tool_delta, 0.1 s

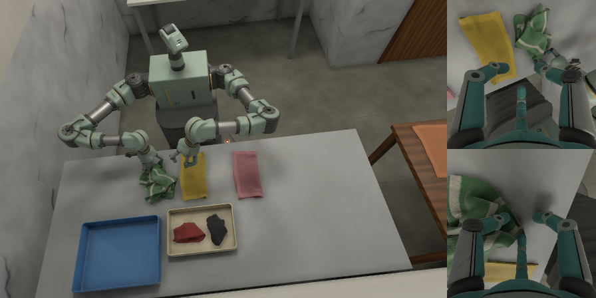R -433 1209 581, 0 100 -1, 39 1 92, 45, tips 0 -31 146, 26 15 147, -26 16 146. L -235 1009 506, -42 91 -4, -82 -39 -42, 49, tips 0 33 147, 28 -16 147, -28 -16 147. Base. Camera 2029, -5 88 48, 100 5 0

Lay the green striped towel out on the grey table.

R499499505499501500492t500504500i495497500m503497500 L500500500500500500501t500500500i500500500m500500500 B500500500
